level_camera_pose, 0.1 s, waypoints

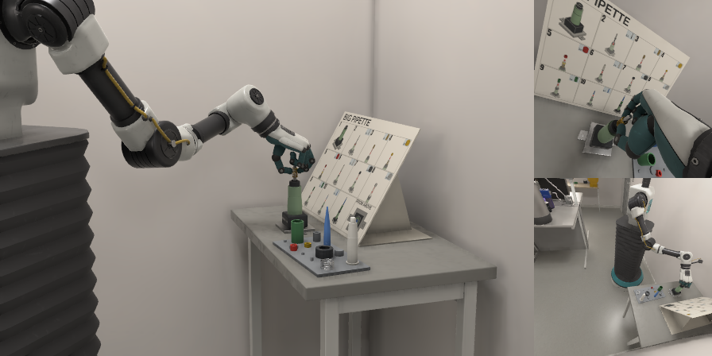R 67 331 1682, 6 99 14, 100 -7 3, 3, tips 18 33 106, 18 58 108, 6 45 63, -10 43 56, -22 42 51. Base. Camera 468, 0 20 98, 100 1 0
R517583671506599514600493503003t500500500i500500500m500500500r500500500l500500500 B500500500

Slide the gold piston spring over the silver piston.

R517585671506599514600494503000t499504498i501496498r500499499l501499500 B500500501
